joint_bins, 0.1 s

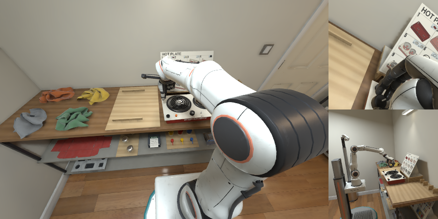R joints -13 0 107 -31 45 22, 630 102 149, 0 2 -100, 99 -16 0, 25, tips 21 42 177, 34 89 179, 8 88 178, -14 60 80, -31 59 73. Torso joints 432. Base. Head -5 45. Camera 22 150 621, 70 -6 -71, -9 -100 0

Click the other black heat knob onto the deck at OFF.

127 127 129 110 144 154 19 128 128 128 128 128 128 128 128 128 128 128 128 128 128 128 128 128 128 128 128 128
